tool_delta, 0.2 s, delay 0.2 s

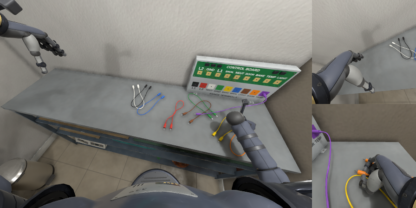R 536 596 315, 28 82 50, 87 0 -50, 2, tips 17 34 106, 19 57 109, 7 44 70, -10 40 62, -21 39 56. L -381 208 369, 0 100 0, 3 0 -100, 96, tips 15 12 123, 21 -106 124, 4 -106 125, -13 -107 122, -28 -104 102. Base. Head -2 52. Camera 596, 0 79 62, 100 0 0

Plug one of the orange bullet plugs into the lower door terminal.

R502500498500500500498t503523485i504478483m500500496r500501497l500501497 L500500500 B500500500
